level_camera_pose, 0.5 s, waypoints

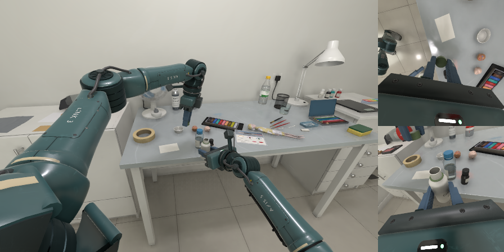R 67 394 508, -46 35 82, 87 0 49, 35. L -10 298 578, -15 99 4, 29 0 96, 26. Camera 457, 0 48 87, 100 0 0
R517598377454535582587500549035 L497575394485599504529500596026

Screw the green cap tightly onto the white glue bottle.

R517598377454535582587500549027 L516576377484599499492500600015
